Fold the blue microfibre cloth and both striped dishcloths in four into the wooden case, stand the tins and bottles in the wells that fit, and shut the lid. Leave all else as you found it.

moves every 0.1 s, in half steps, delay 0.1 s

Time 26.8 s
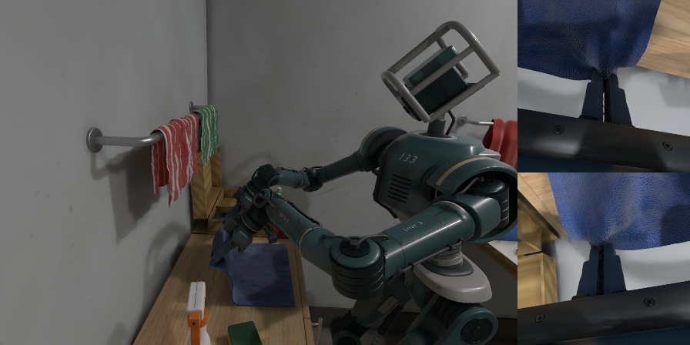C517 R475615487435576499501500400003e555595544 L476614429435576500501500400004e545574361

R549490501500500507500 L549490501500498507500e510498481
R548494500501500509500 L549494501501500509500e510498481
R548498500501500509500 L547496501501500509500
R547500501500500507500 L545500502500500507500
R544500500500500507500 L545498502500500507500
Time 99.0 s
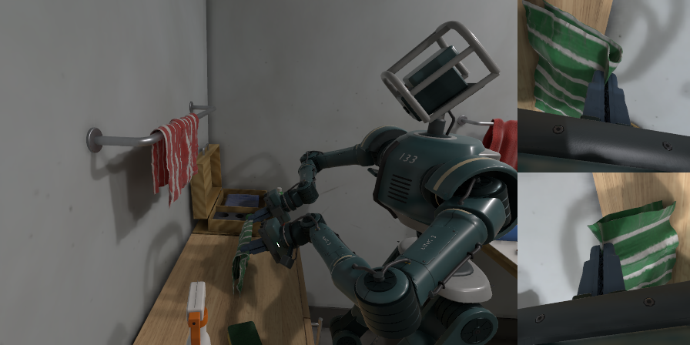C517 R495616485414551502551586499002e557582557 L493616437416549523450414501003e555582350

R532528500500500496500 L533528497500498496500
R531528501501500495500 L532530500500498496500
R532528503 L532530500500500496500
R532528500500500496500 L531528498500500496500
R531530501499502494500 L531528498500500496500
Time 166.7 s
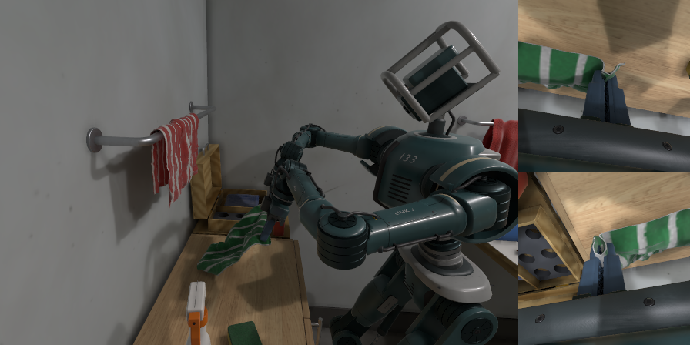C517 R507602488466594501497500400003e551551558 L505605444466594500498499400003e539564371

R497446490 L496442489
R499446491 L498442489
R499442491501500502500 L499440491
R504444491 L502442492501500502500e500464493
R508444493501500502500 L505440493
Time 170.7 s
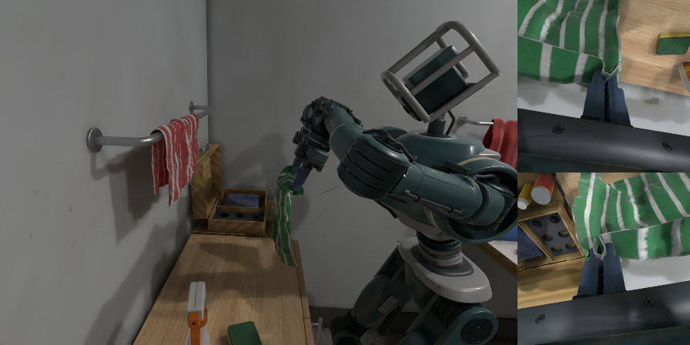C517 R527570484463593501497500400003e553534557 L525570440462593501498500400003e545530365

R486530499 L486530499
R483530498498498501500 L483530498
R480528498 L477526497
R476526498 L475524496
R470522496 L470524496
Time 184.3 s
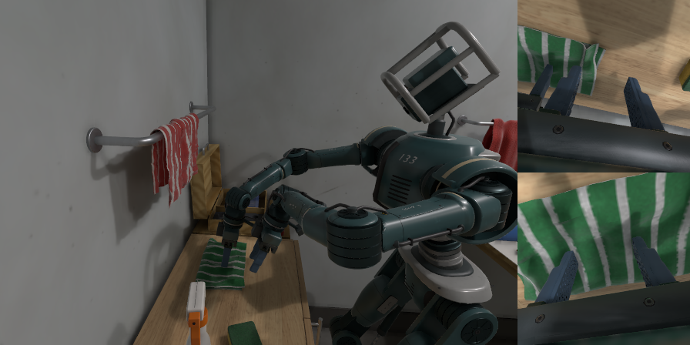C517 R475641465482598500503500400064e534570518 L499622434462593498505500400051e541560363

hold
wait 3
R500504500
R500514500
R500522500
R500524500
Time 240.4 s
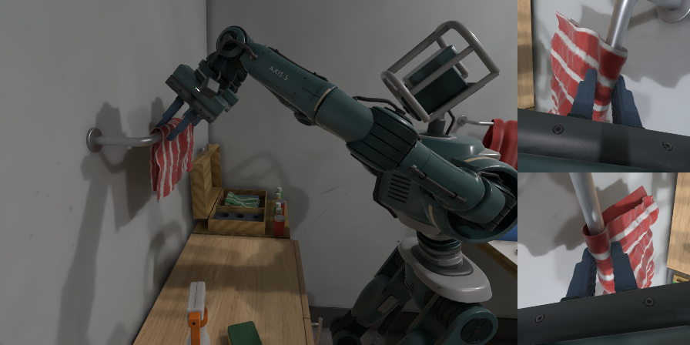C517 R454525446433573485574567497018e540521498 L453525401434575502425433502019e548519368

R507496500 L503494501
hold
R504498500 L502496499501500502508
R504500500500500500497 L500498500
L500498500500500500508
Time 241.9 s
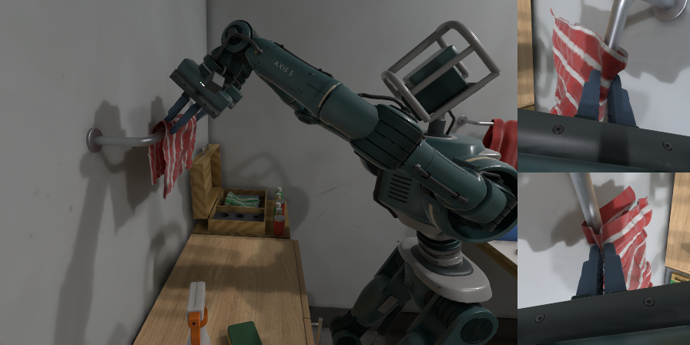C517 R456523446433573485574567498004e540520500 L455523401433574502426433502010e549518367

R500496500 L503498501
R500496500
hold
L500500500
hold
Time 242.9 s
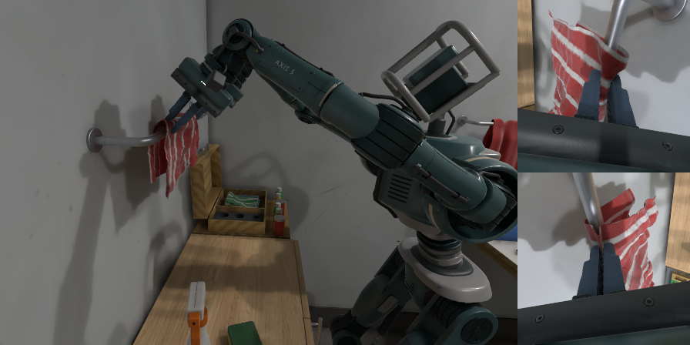C517 R456522446433573485574567498003e540519500 L455522401433574502426433502010e549518367

L500500500500500500495
L500500500500500500495
R500500500
R504496500 L503496501499500503500
R510488501499500503500 L507488500
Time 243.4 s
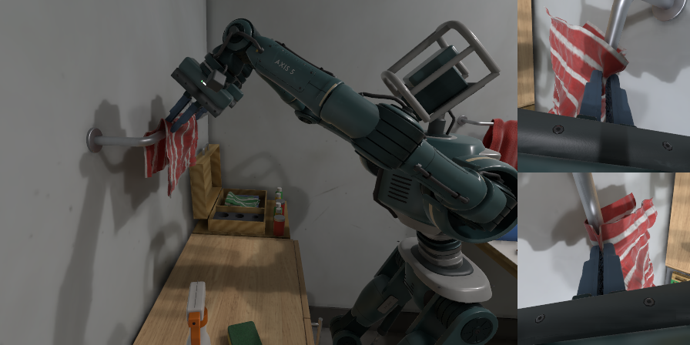C517 R457522446433573485574567498003e540519500 L455522401433574502426433502007e550517367

R514482501500500504500 L513482499500500504500
R516482500501500506500 L516480500500500507500e516488484
R518480499500500507500e505490520 L518480499500500507500
R521478500500500507500e506486522 L521478500501500506500
R523478500500500507500e506486522 L522476501500500507500
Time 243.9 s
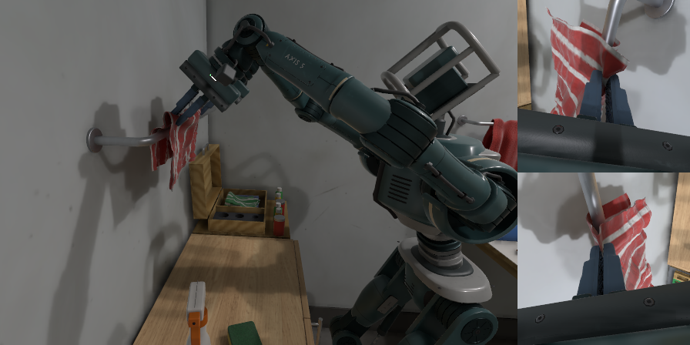C517 R461517446430569485570571498003e541517505 L459518401429571502429429502007e553515362

R525480499500500507500 L524478502500500507500
R528480500500500507500 L528480500501500509500
R529480502501500509500 L530478499502500511500
R532478500501498509500 L532478500502500511500
R535478501501500509500 L533478502499500510500
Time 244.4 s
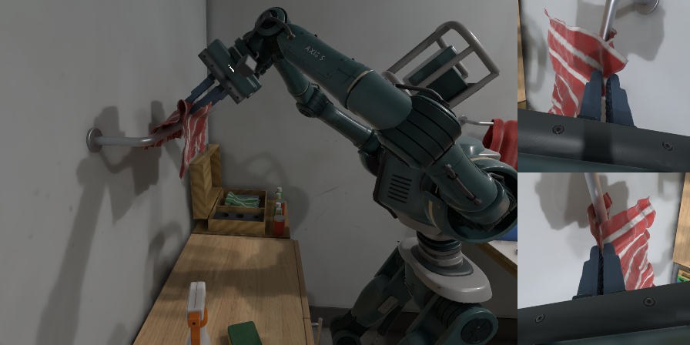C517 R468512446424564485564576498003e543514511 L467512401423564502436423502007e558514356

R537480500500500512500 L536478502499500510500
R538482501500500512500 L538482501502500511500
R538488501501500509500 L538486501502500511500
R535490501501500509500 L535490501500500512500
R533496502502500511500 L536494502499500510500
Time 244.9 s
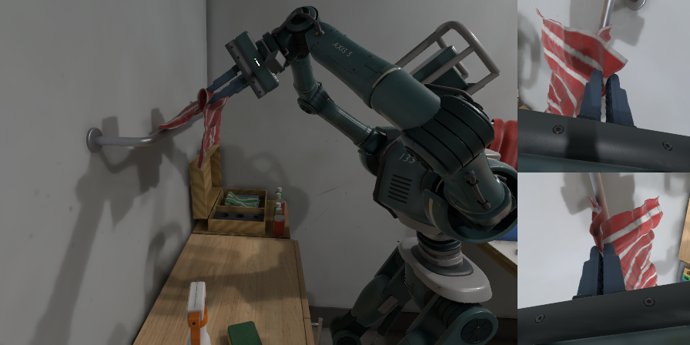C517 R478507446418556485557582498003e545512517 L477507401417556502444417501007e564514349

R533500504502500511500 L534500503501500509500
R533504504501500509500 L531504505501500509500
R531506505500500507500 L530506504501500509500e518502480
R529508506500500507500 L528508505500500507500e519502482
R526510506500500507500e508498521 L526508506500500507500
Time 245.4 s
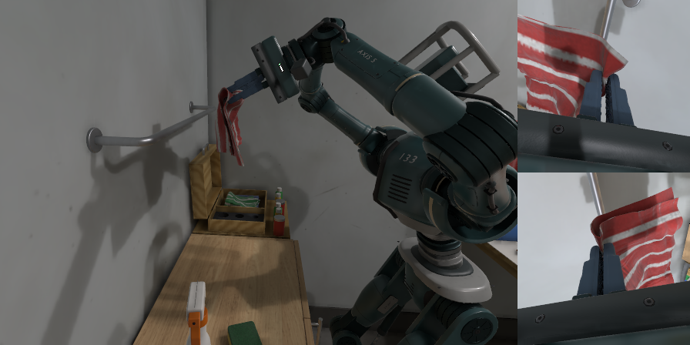C517 R487507447414548485549587498003e546513523 L486508402412548502452412501007e568515343

R524512505500500507500 L523512508501500506500
R520512507501500506500 L520512507501500506500
R517512506500500504500 L518512503500500504500
R515510505500500504500 L515510503500500504500
R508506502
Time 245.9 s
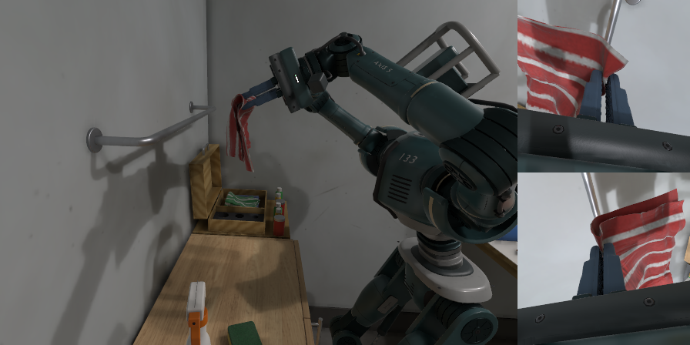C517 R493510449411542485543590498003e547513528 L492510404410543502457410501007e571517340

hold
L500500500
hold
R502500499
hold
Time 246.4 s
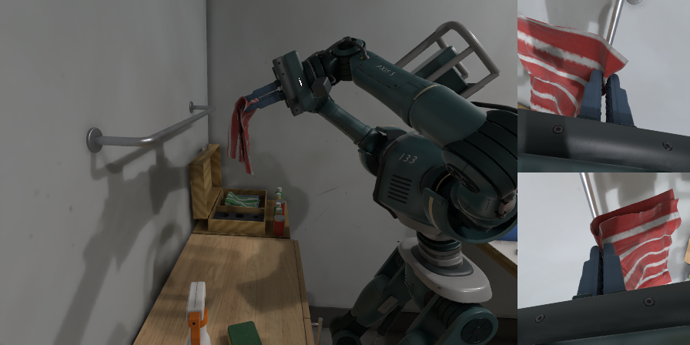C517 R494511449410542485543590499003e547513528 L492511404409542502458409501007e571517340

hold
R500500500
hold
hold
hold
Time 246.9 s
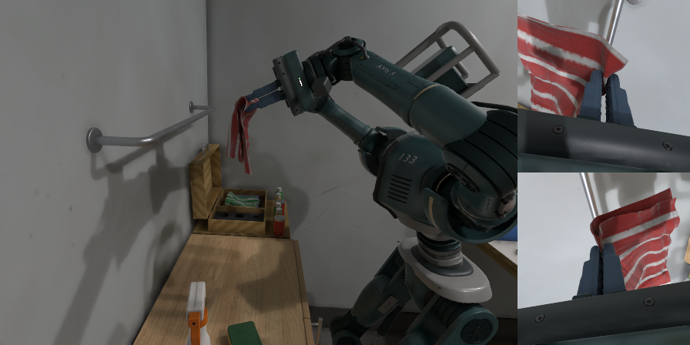C517 R494511449410542485543590499003e547513528 L492511404409542502458409501007e571517340

hold
hold
hold
hold
hold
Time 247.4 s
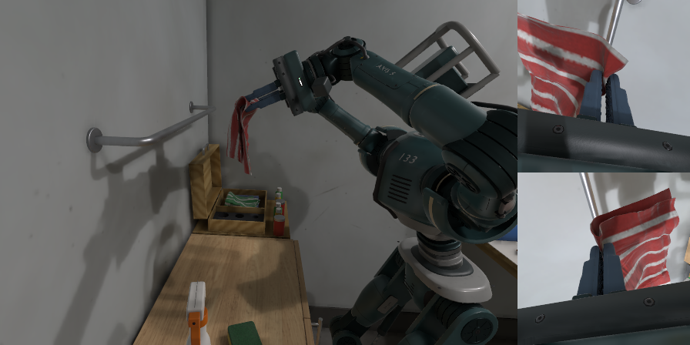C517 R494511449410542485543590499003e547513528 L492511404409542502458409501007e571517340

hold
hold
hold
R501508506 L501508506
R504518511 L504518511
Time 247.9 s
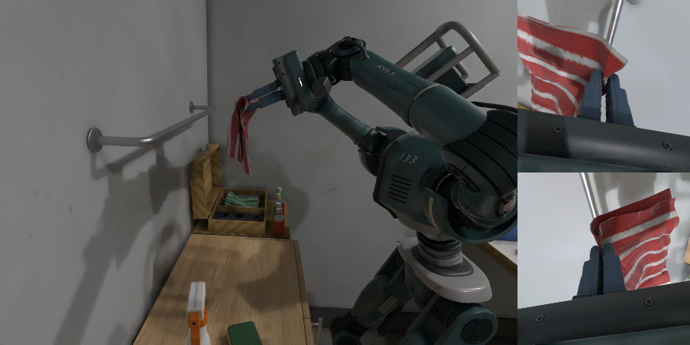C517 R494511449410542485543590499003e547513528 L492511404409542502458409501007e571517340

R505524516 L505526516
R504526519 L505528516
R504530519 L503530517
R505534520 L504532519498502501500
R503536521 L505536520
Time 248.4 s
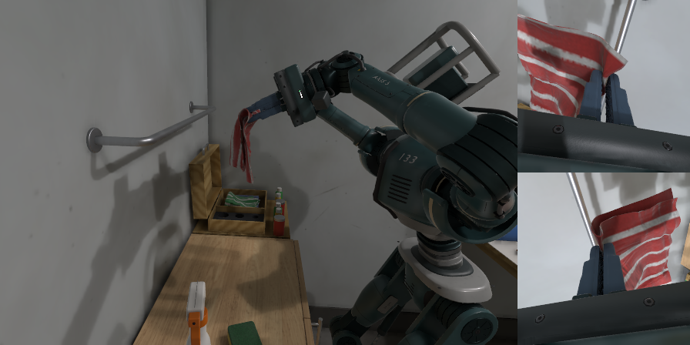C517 R495518454410542485542591499003e546518534 L494518408409542502458409501007e569519340

R503538521 L503538521
R502542524 L501540522e489500509
R502542524 L502544524
R501546525 L502546524
R501548525 L501550522
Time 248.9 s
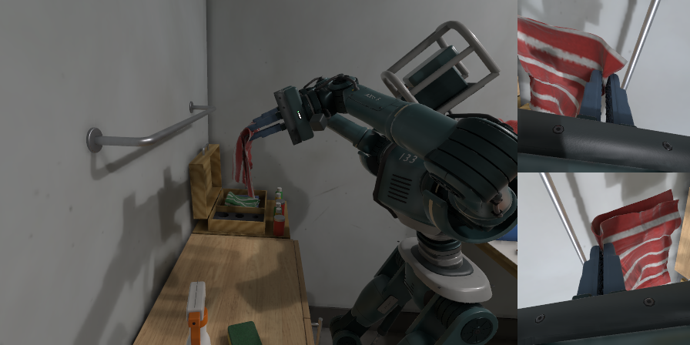C517 R496529460410542485542591499003e546524542 L495530414409542503458409502007e565520342

R500550523e506524531 L499550522
R498552524e508524530 L497550523499500498500
R496554525501500497500 L497556523
R493554525500500496500 L492556523501500497500
R491556521 L490556522e478510517
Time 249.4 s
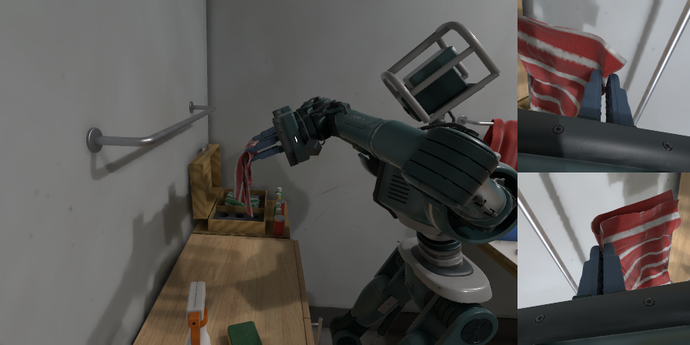C517 R495544467411543485543590499003e548532550 L494544420410543502457410502007e559524346

R490558522 L490558522501500497500e476512518
R488556523499500498500 L489558520
R487558521500500496500 L486560520498502497500
R484558521 L485558518
R484556521 L485556518501500497500
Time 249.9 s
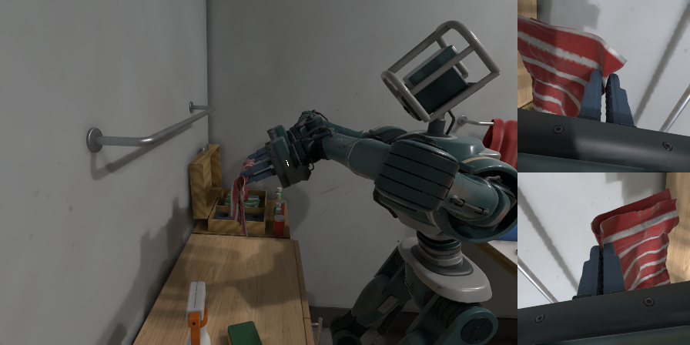C517 R492559473412545485546589499003e550541556 L490560426411545503455411502007e552530351

R485556518499498498500 L484556516
R486556515 L483554514501500497500
R485552513501500497500 L486552512e484520516
R485550513 L485550511499500498500e485518518
R485548511501500497500 L484548509499500498500e486522515
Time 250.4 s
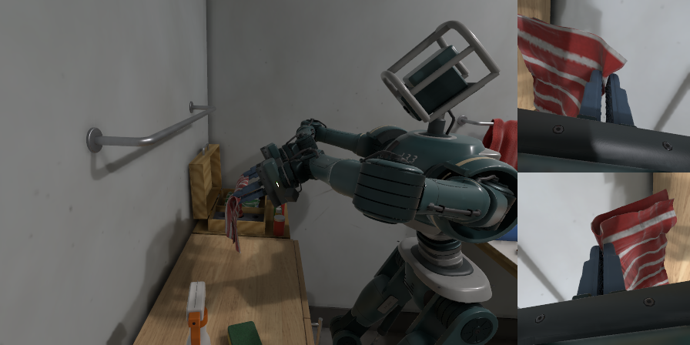C517 R487574477413546485547588499003e551549559 L486575430412547503453412502007e547536356

R485548511 L484548509e487522514
R484544509499500498500e500514504 L486546508501500497500e489520513
R484540509499500498500 L483540507e489522513
R483536507499500498500 L484538505499500498500
R485538506 L484536505
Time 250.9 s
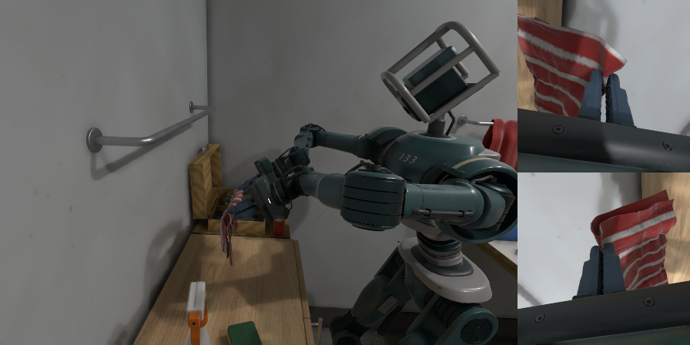C517 R483587480413548485548587499003e552554560 L482587432413549502451413502007e544542360

R485532506499500498500 L487532505
R487530505501500497500 L489530504501500497500
R488526503 L489528502
R491524501 L489522502
R495514503 L494514501
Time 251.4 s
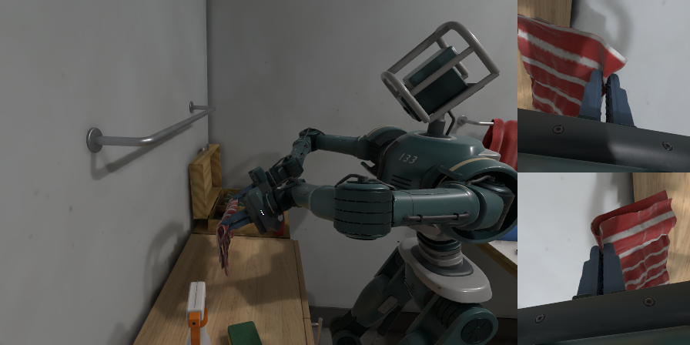C517 R479595481414549485550587499003e552558559 L478595433413550502450413502007e542547362

hold
hold
hold
hold
hold
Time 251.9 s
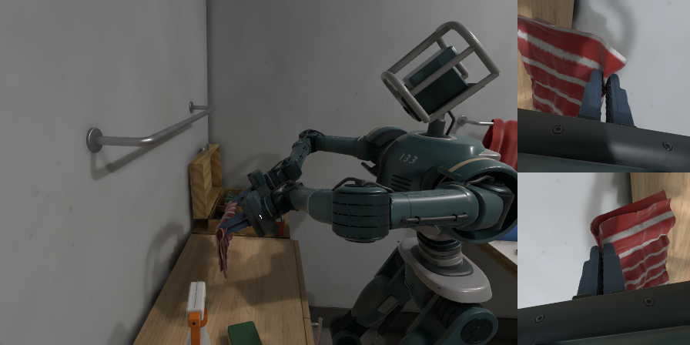C517 R479596481414549485550587499003e552558560 L478596433413550502450413502007e542547362

L500498500
L499498498
L499498498
hold
hold
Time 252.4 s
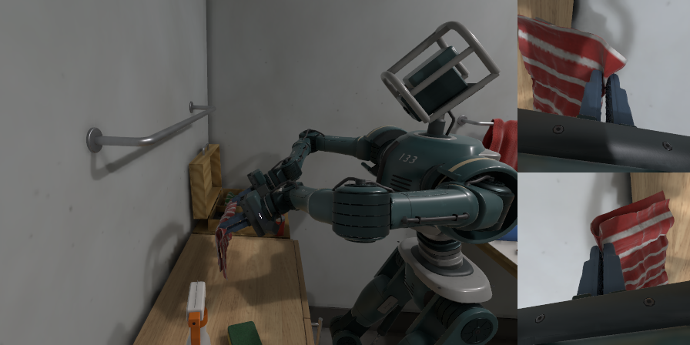C517 R479596481414549485550587499003e552558560 L478596433413550502450413502007e542547362

hold
hold
hold
R502506499 L503508501
R504514500 L505514501
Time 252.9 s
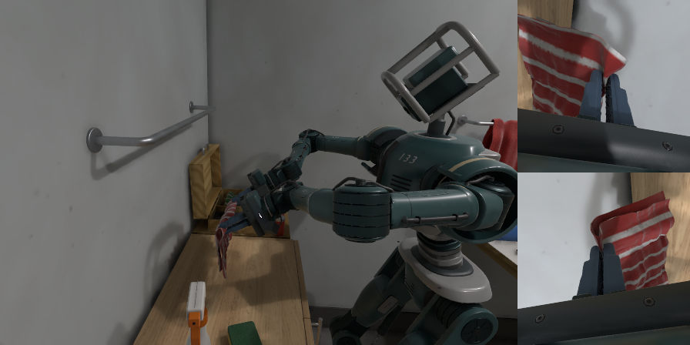C517 R479596481414549485550587499003e552558559 L478597433413550502450413502007e542548362

R507520500499502498500 L507520500
R507522500 L507522500
R509522499 L509524499
R512524500 L512522500
R514524501 L516524500
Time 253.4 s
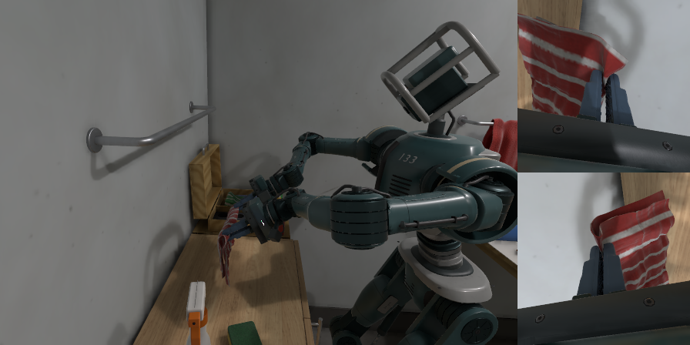C517 R481602481414549485550586498003e552562559 L480602433413550502450413502007e542551362

R517524502 L516526500
R520524502 L518526499e499510498
R522524501 L522524499e498508501
R528524500 L528524500e502512499
R531524501e505510504 L530524499e503514498
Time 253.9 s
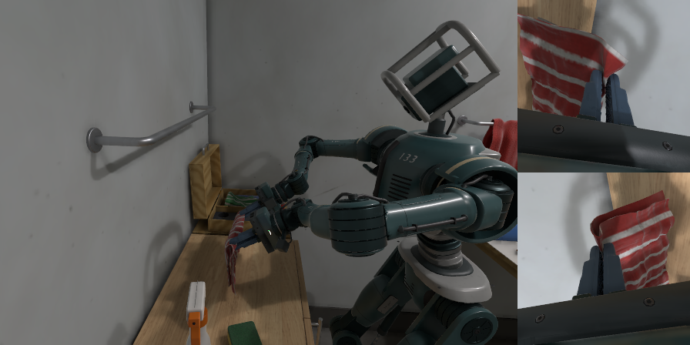C517 R487609482414550485550586498003e554566560 L486609433413550502450413502007e542555362

R532524500 L531524498e501512497
R532524500 L533526497
R532528500499500498500 L532528500501500497500
R532528500500500496500 L531526501500500496500
R533528497500500496500 L534528499500500496500
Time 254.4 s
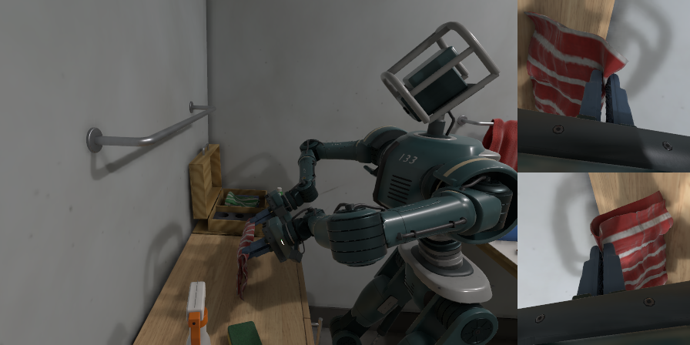C517 R496616481415551485551586498003e555570561 L495616433414551502449414502007e542559362

R531528498500500496500 L534530499500500496500
R532528500500500496500 L531530498500500496500
R532528500500500496500 L531528501
R531528501500500496500 L532528500500500496500
R530528499500500496500 L531528498499500494500
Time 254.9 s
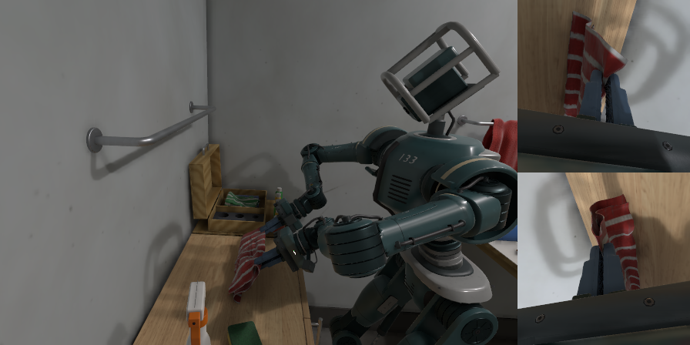C517 R505624481417554485555584498003e557574561 L504624433416554502446416502007e542565363

R530528499501500495500e501510497 L530528499500500496500e500512504
R528528500501500495500e500508496 L528530500501500495500
R528528500499500494500 L525528499500500493500
R527526498499500494500 L525526499499500494500
R525524499501500495500 L525524499500500496500
